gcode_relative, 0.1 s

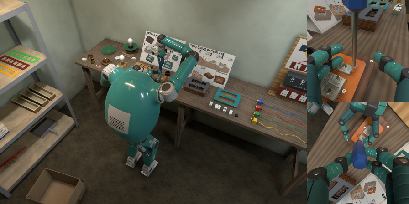R 439 33 1045, 1 1 -100, 71 70 1, 12, tips 0 -14 146, 12 19 146, -12 12 146. L 440 28 893, 40 -85 -34, -91 -42 -2, 51, tips 0 35 145, 12 -33 147, -12 -33 147. Base. Camera -872 -680 2171, 58 35 -73, 51 -86 0

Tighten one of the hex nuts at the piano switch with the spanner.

T1 G91 G1 X0.8 Y0.2 Z-0.4 A-0.1 B0.0 C12.0 S0.5
T2 G91 G1 X0.0 Y0.0 Z0.0 A0.0 B0.0 C0.0 S50.8
